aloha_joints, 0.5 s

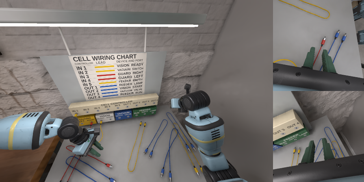R joints 37 13 -12 120 10 -105 18, 513 -238 249, 66 -1 -75, -1 -100 0, 21. L joints 99 60 -121 124 93 -46 -43, 311 196 111, -8 -42 -91, -99 17 1, 21. Torso joints 520. Base. Head 0 34. Camera 96 0 642, 83 0 -56, 0 -100 0
[1.734, 1.040, -2.112, 2.158, 1.624, -0.799, -0.754, 0.19, 0.639, 0.227, -0.208, 2.086, 0.171, -1.833, 0.309, 0.19, 0.520, 0.000, 0.000, 0.000, 0.000, 0.600]

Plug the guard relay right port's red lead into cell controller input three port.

[1.622, 0.904, -2.164, 2.099, 1.549, -0.713, -0.847, 0.19, 0.642, 0.228, -0.206, 2.090, 0.172, -1.836, 0.308, 0.19, 0.519, 0.000, 0.000, 0.000, 0.000, 0.601]
